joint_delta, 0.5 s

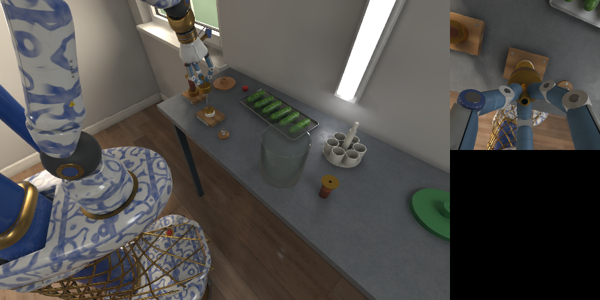R joints 1 18 43 106 -18 51 135, 440 260 180, 16 9 -98, 8 -99 -8, 7, tips 0 -12 145, 10 5 145, -10 5 145. Torso joints 519. Base. Camera 293 -421 572, 18 64 -75, 93 -37 -9

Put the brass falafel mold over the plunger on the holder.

R473542469534464438529493t501516491i480488485m518490488 B500500500
